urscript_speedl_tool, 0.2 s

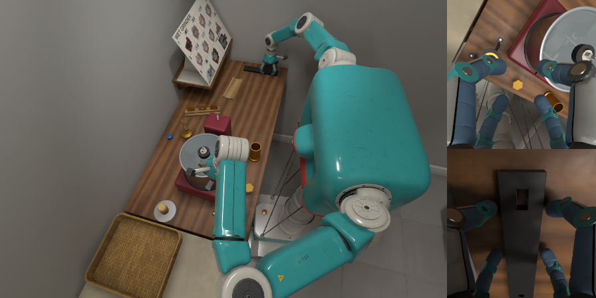R 227 1033 1200, 0 100 0, -88 0 -47, 68, tips 0 -41 123, 41 0 123, 0 41 123, -41 0 123. L -66 685 318, -28 95 14, -84 -31 44, 46, tips 0 30 123, 30 0 123, 0 -30 123, -30 0 123. Base. Camera 1885, -5 85 52, 100 5 0

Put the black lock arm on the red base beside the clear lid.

speedl(in_tool([-0.003, 0.004, 0.006, 0.00, 0.00, 0.00]), a=5) # right
rq_move(118) # right
set_thumb([0.000, 0.000, 0.000]) # right
set_index([0.000, 0.000, 0.000]) # right
set_middle([0.000, 0.000, 0.000]) # right
set_ring([0.000, 0.000, 0.000]) # right
speedl(in_tool([0.000, 0.000, 0.000, 0.00, 0.00, 0.00]), a=5) # left
rq_move(162) # left
set_thumb([0.000, 0.000, 0.000]) # left
set_index([0.000, 0.000, 0.000]) # left
set_middle([0.000, 0.000, 0.000]) # left
set_ring([0.000, 0.000, 0.000]) # left
set_base([0.000, 0.000, 0.00])
